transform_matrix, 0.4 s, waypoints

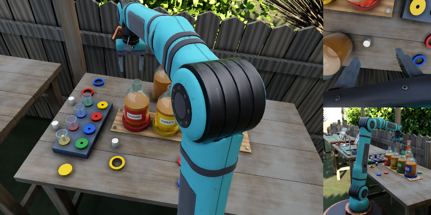R 739 111 183, 0 0 -100, -3 100 0, 69. Camera -23 169 691, 70 -19 -69, -18 -98 9
matrix: -1.000 -0.028 -0.005 0.739 -0.028 1.000 0.000 0.111 0.005 0.000 -1.000 0.183; gripper: 0.069

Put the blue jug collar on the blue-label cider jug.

matrix: -1.000 -0.029 -0.001 0.836 -0.029 1.000 0.005 0.220 0.001 0.005 -1.000 0.095
